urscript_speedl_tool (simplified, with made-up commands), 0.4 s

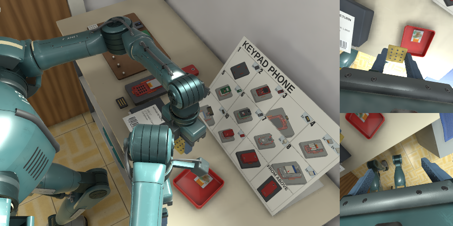R -27 621 248, 0 100 0, 21 0 -98, 110. L 34 694 421, -1 100 0, 65 1 -76, 41. Base. Camera 841, 0 80 60, 100 0 0

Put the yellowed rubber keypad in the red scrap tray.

right: speedl(in_tool([0.000, 0.000, 0.000, 0.00, 0.00, 0.00]), a=5)
right: rq_move(0)
left: speedl(in_tool([-0.037, 0.126, 0.089, 0.01, 0.00, -0.10]), a=5)
left: rq_move(191)
set_base([0.000, 0.000, 0.000])
